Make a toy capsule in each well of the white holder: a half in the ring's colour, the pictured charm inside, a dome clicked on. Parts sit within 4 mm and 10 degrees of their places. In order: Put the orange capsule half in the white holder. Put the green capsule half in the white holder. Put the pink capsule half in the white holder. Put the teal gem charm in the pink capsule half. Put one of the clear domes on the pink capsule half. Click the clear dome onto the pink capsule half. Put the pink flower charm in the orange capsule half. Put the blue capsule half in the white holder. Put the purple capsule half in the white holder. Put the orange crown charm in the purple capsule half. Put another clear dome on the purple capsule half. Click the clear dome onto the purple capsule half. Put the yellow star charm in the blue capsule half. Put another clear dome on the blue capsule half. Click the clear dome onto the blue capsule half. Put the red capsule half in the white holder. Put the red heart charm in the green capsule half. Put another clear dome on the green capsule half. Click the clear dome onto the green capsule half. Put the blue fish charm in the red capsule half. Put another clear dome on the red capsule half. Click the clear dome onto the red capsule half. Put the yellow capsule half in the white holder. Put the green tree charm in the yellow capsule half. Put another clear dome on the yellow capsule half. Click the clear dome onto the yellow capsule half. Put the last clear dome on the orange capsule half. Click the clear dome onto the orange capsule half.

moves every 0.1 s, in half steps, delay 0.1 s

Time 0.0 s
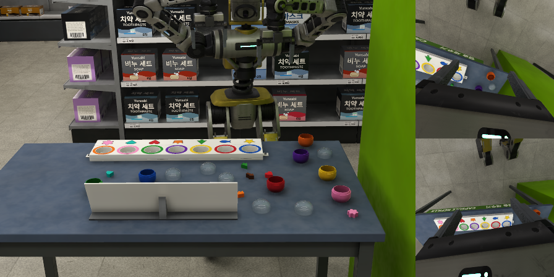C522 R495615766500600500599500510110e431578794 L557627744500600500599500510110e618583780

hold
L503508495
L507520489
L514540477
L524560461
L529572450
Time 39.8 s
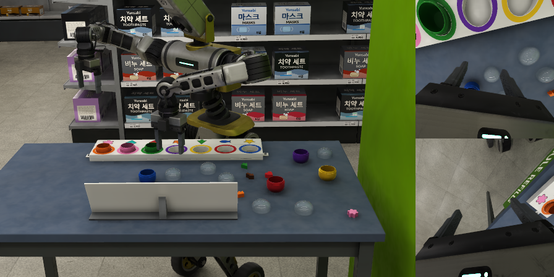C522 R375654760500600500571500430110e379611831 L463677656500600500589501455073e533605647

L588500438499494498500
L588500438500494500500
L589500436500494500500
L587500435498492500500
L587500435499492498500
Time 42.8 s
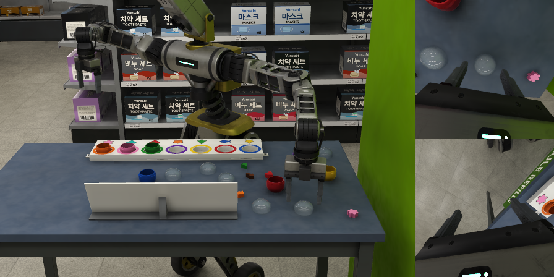C522 R375654760500600500571500430110e379610831 L559688584500600500598500479073e564622656

L500526500
L500514500
L500506500
hold
hold
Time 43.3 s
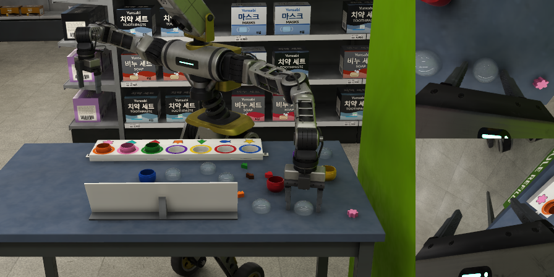C522 R375654760500600500571500430110e379610831 L559693584500600500598500479073e563624655

L500500500500500500476
hold
hold
hold
L500490500
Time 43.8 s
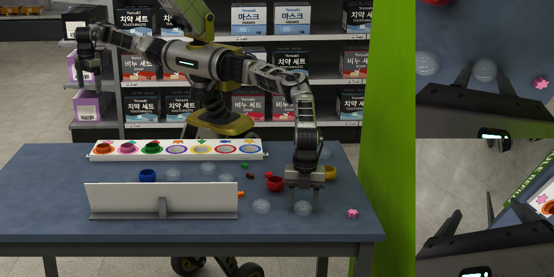C522 R375654760500600500571500430110e379610831 L559693584500600500598500479053e563624655

L500474500
L492452506
L477430517
L457430532500498500500
L434448549
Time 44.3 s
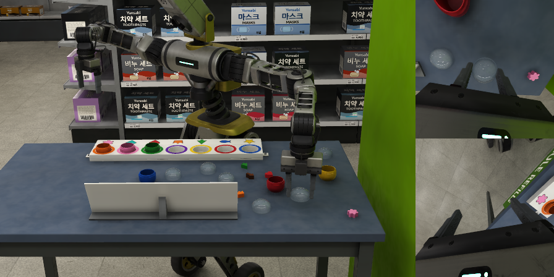C522 R375654760500600500571500430110e379610831 L556681587500600499598500479053e566622657

L421470558502498499500
L416486561
L412496562502498500500
L411502564
L411502564501498502500
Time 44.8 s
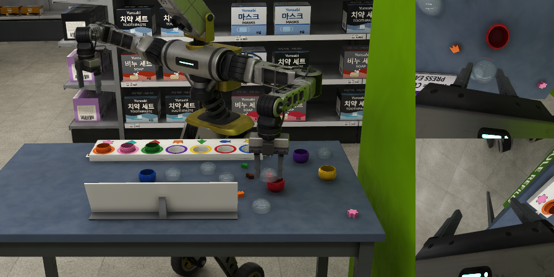C522 R375654760500600500571500430110e379610831 L534675603501600499598499481053e574623663

L411502564
Re502500500 L411502564502498500500e485488488
L411502564502498500500e477482484
L414500563e474480481
L414502563
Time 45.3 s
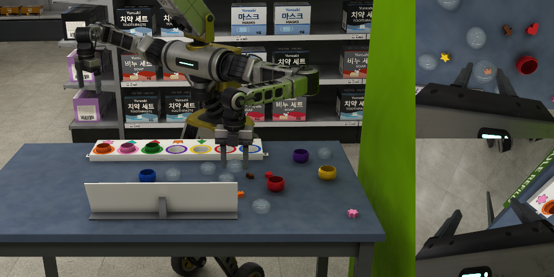C522 R375654760500600500571500430110e379610831 L510675620501600499598499483053e571621661

L414500563502498500500
L414500563
L414500563501498502500
L414500563e435468473
L414500563500498500500
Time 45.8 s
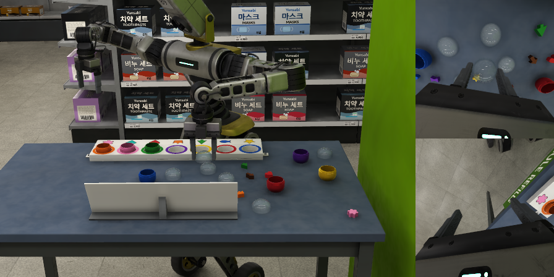C522 R375654760500600500571500430110e379610831 L486675638500600500599500484053e558615653

L412500562500498500500
L414500563
L414500563500498502500
L414500563500498502500e407476493
L414500563e403480498
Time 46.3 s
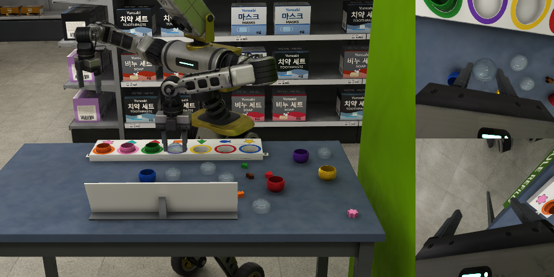C522 R375654760500600500571500430110e379610831 L463675656501600500599499486053e535608647

L414498563502498500500e404484504
L414500563e400488512
L414500563500498502500
L414500563
L414500563
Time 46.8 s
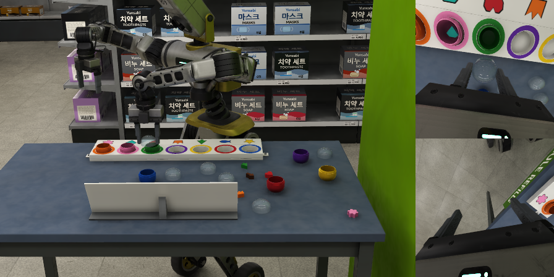C522 R375654760500600500571500430110e379610831 L439675673500600500599500487053e508603650

L414500561500498500500
L429506552e422504538
L451516537e447506528
L475518518e471508515
L490514506
